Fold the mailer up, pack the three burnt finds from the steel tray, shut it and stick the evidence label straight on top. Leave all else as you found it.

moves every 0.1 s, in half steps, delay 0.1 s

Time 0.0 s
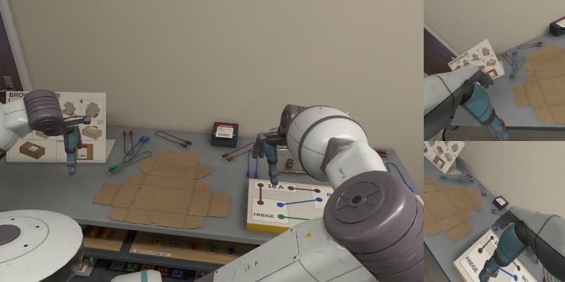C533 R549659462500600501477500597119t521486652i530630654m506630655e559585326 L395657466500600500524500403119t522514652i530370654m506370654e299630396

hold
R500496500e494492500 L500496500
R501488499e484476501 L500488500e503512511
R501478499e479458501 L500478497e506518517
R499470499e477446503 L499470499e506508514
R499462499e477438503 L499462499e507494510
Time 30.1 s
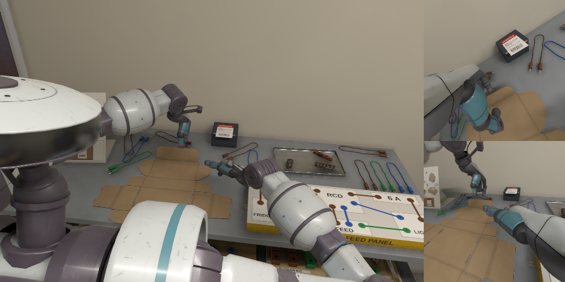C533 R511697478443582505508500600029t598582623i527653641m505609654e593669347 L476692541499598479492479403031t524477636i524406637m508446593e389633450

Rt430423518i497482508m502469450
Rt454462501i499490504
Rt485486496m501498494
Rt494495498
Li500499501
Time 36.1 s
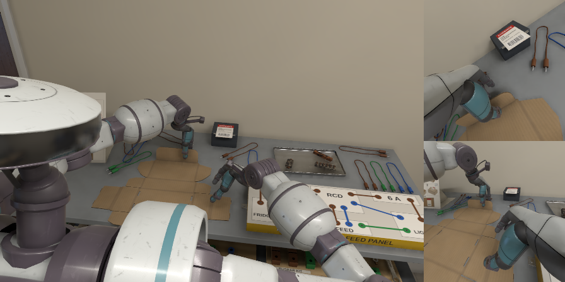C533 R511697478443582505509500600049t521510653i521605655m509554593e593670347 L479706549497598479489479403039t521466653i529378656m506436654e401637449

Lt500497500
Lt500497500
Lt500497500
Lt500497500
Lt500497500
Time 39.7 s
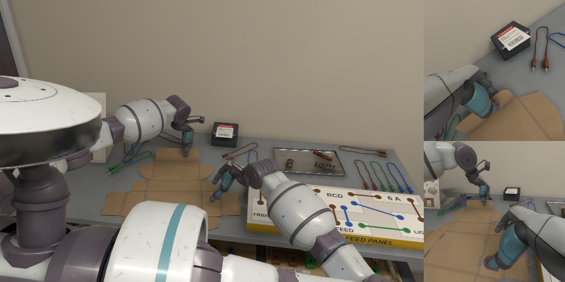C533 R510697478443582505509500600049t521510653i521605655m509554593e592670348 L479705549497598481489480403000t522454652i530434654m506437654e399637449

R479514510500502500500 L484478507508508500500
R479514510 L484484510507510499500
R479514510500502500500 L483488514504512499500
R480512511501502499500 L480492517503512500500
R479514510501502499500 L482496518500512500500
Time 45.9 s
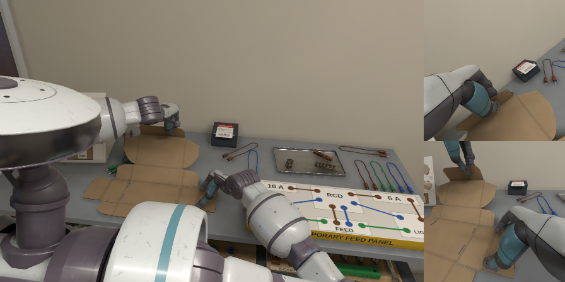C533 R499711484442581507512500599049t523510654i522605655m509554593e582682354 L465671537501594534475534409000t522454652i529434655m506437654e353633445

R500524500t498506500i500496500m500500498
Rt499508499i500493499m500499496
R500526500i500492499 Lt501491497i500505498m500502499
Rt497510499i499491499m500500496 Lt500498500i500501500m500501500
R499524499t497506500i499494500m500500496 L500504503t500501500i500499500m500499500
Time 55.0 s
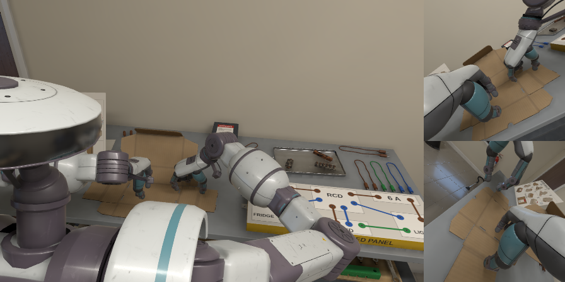C533 R487703485504598520401501516050t521510654i522606654m509554592e576665385 L449686462502599517488517402026t521465653i530419655m506419654e329648430

hold
hold
hold
Lt500506502i500492502m500505496
Lt499521503i497475503m500520481
Lt500535501i494461500m502527458
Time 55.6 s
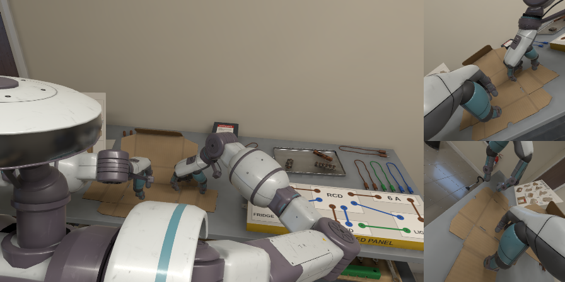C533 R487703485504598520401500517050t521510654i522606654m509554592e576665385 L449686462502599517488517402034t521473655i529408657m506428647e329648430

Lt501537498i493463496m502520453
Lt501528496i495477495m501503465
Lt500516497m500499481
hold
Lm501501496
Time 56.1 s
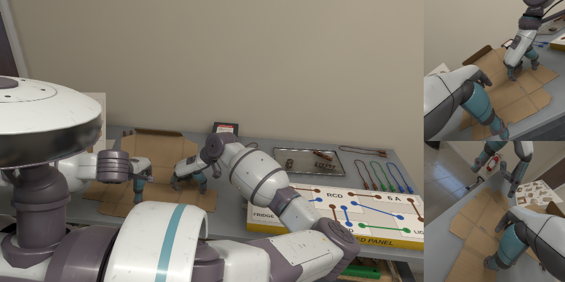C533 R487703485504598520401500517050t521510654i522606654m509554592e576665385 L449686462502599517488517402084t522512652i522371653m508445595e329648430

hold
R496502501i500499500 L497504500t500498501i500509502m500500499
R486504508499498501500t500503500i500495500m500500499 L493512499t500494501i500513502
R476506513499496501500t500499500i500499500m500500501 L489520500t500491501i500514501
R473506513t500500499m500500501 L487524501497500500500t500489501i500511500
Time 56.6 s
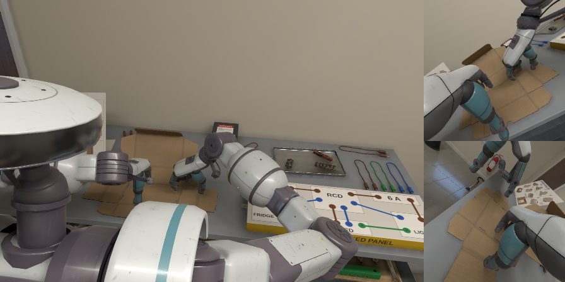C533 R484704487503598519401500515048t521511654i522603655m509554592e574666387 L448689462502599517488517402074t521509653i522384655m508446593e328650429

R477506511 L486524503t500489501i500510500
R482504510 L486522503i500510498
R482502507 L487522501497500500500t500496498i500510492
R482502507500500500500t500500501 L487522501t500494499i501510487e487500490
R482502507 L487522501t500492500i501504492e487500490
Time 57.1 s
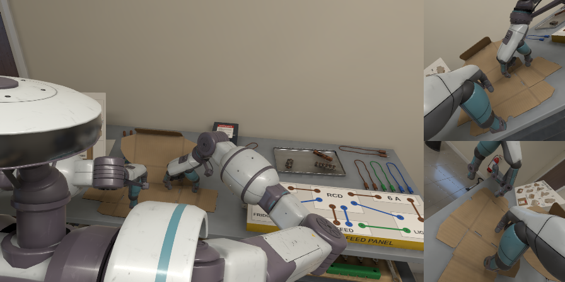C533 R479705489503598519401500515049t522510653i522605654m509554593e570667391 L444695462501599514488514402051t522495653i522402646m508446593e324651426

R482502507 L487522501497500500500t500492498i501503492e487502490
R482504507 L487524501t501490492i501503494e489506489
R483502509 L489524503t502488484e489506489
R484502507 L487528504t501489491i500503500e487506487
R483504506 L486532503497498500500t499502501i500499500
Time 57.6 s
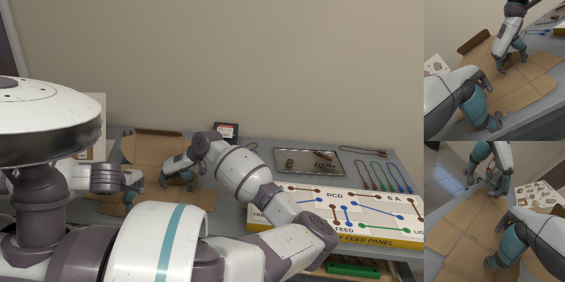C533 R474706491503598519401500515049t522510654i522605654m509554593e567667393 L441700463501599513488513402033t523480642i524407637m508446593e322652424

R483504506 L487534501t500501498i500499500
R483502506 L487540499497500500500t500499498i500501500
R486502506 L489538497t501491496i501507499m500500497
L494520497t501499496i500500499m500499500
L497504500t500499498i500500499m501500500
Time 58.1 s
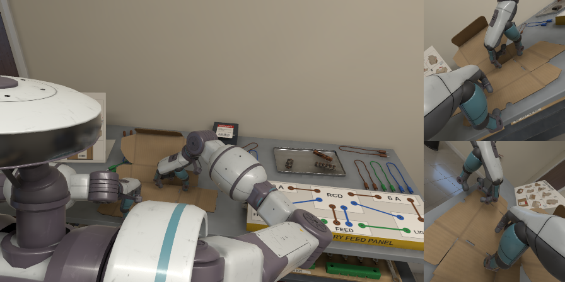C533 R470707493503598519401500515049t522510654i522605654m509554593e564668396 L438710463501599510488511401027t524475640i524410637m508446591e319655420

Lt500504498i499496501m500500502
R500500500 Lt500502498i500498500
R500504503 L500506500t500501498i500498500
R501518513 L500524500
R504528516 L500536500e501510496
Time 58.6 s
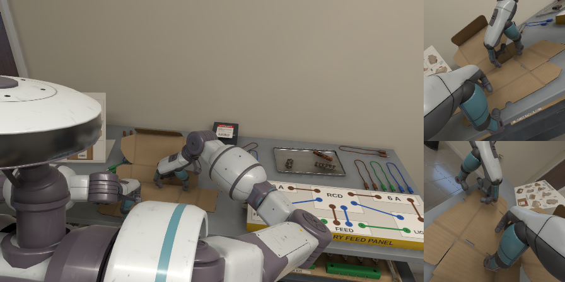C533 R470707493503598519401500515049t522510654i522605654m509554593e564668396 L438711463501599511489511401031t524478636i524406637m508446593e318656419

R503530511 L500534500e500508497
R501526504 L501522501
R501530499 L500514500
R503536500
Rt501501500
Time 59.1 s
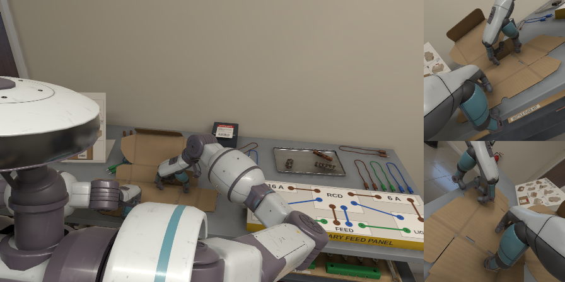C533 R471711495503598519401500515050t520510653i520605654m509554593e562670396 L437716462501599511489511401030t523476635i524406637m508446593e319658419

R503536503 Lt501503501
Rt502502500 Lt501504502
Ri502501501
L501508507500500500500t501504502
L503506514t501505502
Rt503503501i503502501 L503506523
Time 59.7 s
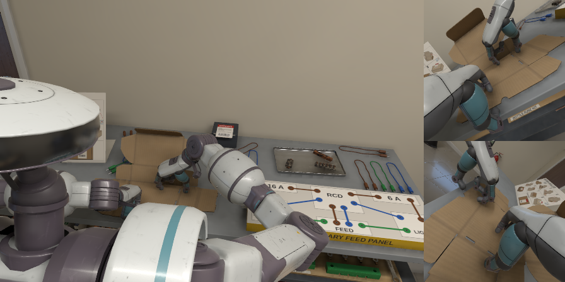C533 R470711495503598520401500515050t520509653i520605654m509554593e562670396 L437716462501599510489510401030t524476635i524406637m508446593e319658419

L504508527t501503502
L503508528
Rt503503500 L503508525t501501502
L501506521t501500502
L500502517t501498501
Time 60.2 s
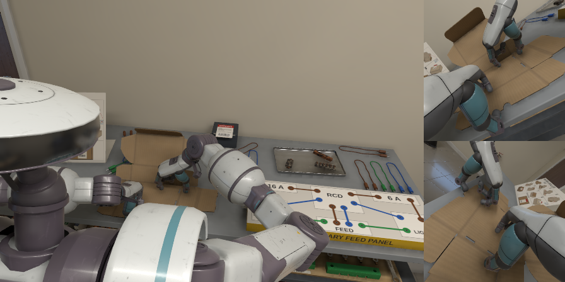C533 R471711495503598520401500516049t520510653i521605655m509554593e562670396 L438716466501600510488510401035t524481637i524406637m508446593e320657420

Rt504503500i503502500 L500496517
L501486516t500496499e500488506
Rt504504501 L503474517t500495498e500482508
L503466520t500493497e501480510
L504462524t501493496
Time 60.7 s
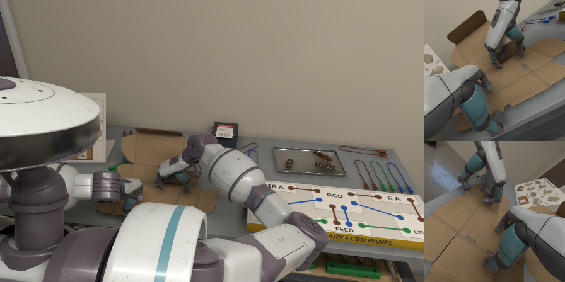C533 R471711495503598520401500516050t521510653i521606654m509554593e562670396 L438712468501599510488510401036t524482639i524406637m508446593e320654421

L506460531t500496497
Ri503500501 L503466528t500500499
L501482518t500502500
Lt500502501
hold
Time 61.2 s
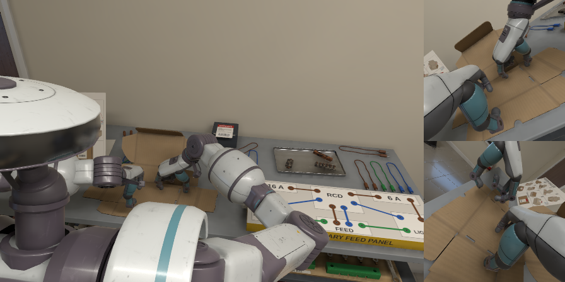C533 R471711495503598520401500516049t521511653i521606655m509554593e562670396 L439703473501599511489511401030t524476635i524406637m508446593e321651423

Ri504500501
hold
hold
Ri503500500 L500504506
L500506508
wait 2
Ri503499501
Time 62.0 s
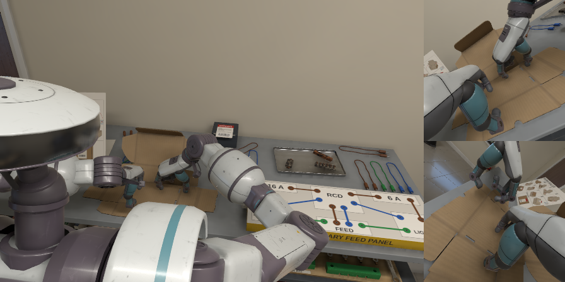C533 R471711495504598520401500516049t522510653i522606654m509554593e562670396 L439704473501599511489511401031t524478636i524406637m508446593e321651423

Rt502504501
L497504492
L491504460500502500500e484498490
Rt502502500i502500500 L489512446499504501500
Rt501504500i501497500m500500499 L491528460
Rt501507500i501493500m500500496 L497546483
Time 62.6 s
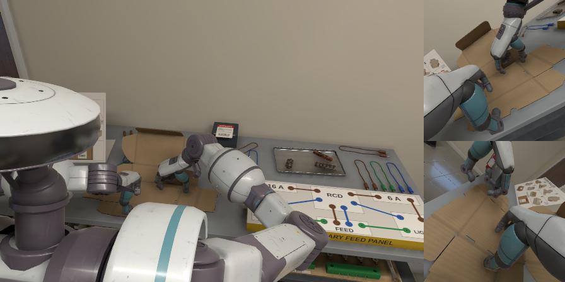C533 R471711495504598520401500516049t521510653i521606654m509554593e562670396 L437706464501599511487511401031t524478636i524406637m508446593e318653420

Rt501508500i501492500 L500554500
Rt501507500i501494500m500500496 L501550507
Rt501505500i502496500m500500496 L500540508e500510494
Rt501504500i502497500m500500496 L500530506
L500516506
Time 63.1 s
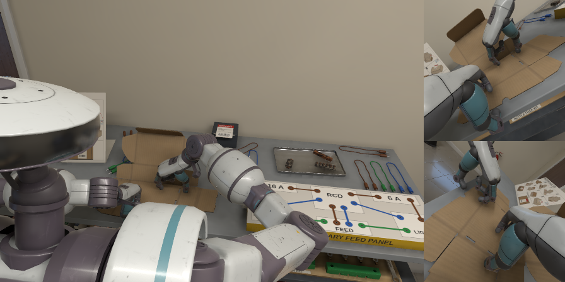C533 R470711495504598520401501516050t520510653i520605654m509554587e562670396 L437716464501599510487510401031t524477635i524406637m508446593e318657418

Rt501503500i501498501m499500500 L500514506
Rm500500502
Ri501499501m500500503
Rt501502500m500500503 L500512508
Rm500500503 L501512516t501502502
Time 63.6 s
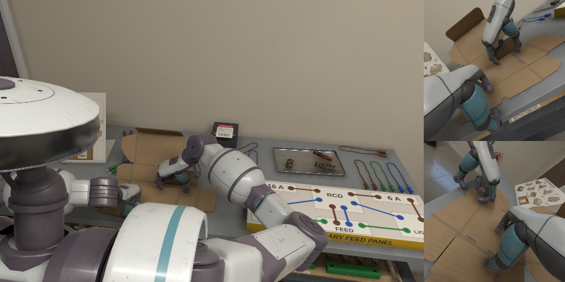C533 R471711495503598520401500516050t520510653i520605654m509554588e562670396 L437716463501600509487509401031t523477635i524406637m508446593e318657418

L503510523
L503510525
Rm500500501 L501512527
L503512525
L501512527
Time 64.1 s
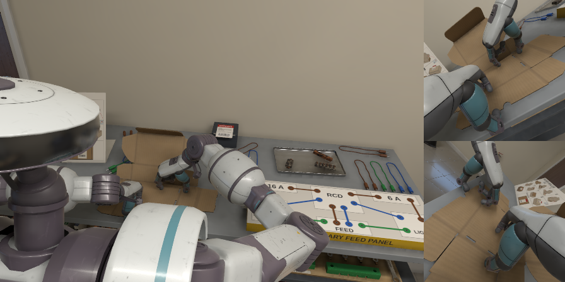C533 R471711495503598520401500516050t520510652i520606654m509554591e562670396 L437716467501600509487509401034t524480636i524406637m508446593e319656420

Rt502501501m500500501 L501512527
L503510523t501497500
L503502517t501496499
L501492516t502495499e499490504
R503536500t502503500 L503484517t502494498
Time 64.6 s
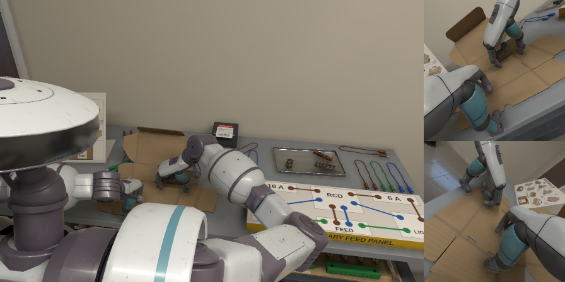C533 R470711495503598520401500516050t519509653i520605655m509554591e562670396 L437715469501600509487509401035t523482638i524406637m508446593e319655420

Ri501499500m500500499 L504474518t502493497
L504468518501500499500
L506462523t501493496
Rm500500499 L506466525t500500499
L504472524t499503500e504480513
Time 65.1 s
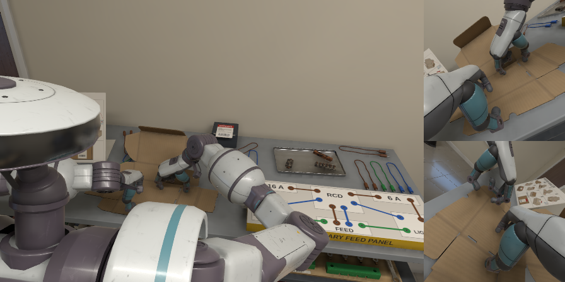C533 R471711495503598520401500516051t519509652i520606654m509554591e562670396 L438707473501599510487510401028t525474635i524406637m508446593e319652422

L503484517t499503501
Rt503502501m500500501
hold
hold
L491504475500504500500
L484510448500508500500
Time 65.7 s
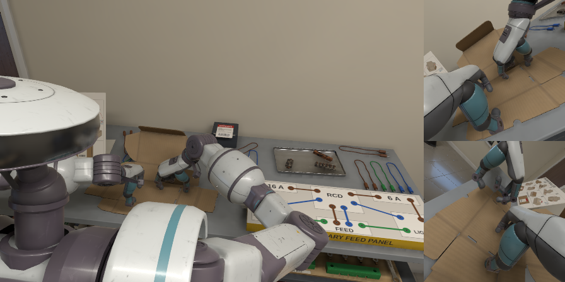C533 R471711495504598520401500516051t519509653i520606654m509554591e562670396 L438704475501599510487511401031t524477635i524406637m508446593e320650423

L486526455500508500500
L494544480e490512487
L500552500
L501552507
L501544507
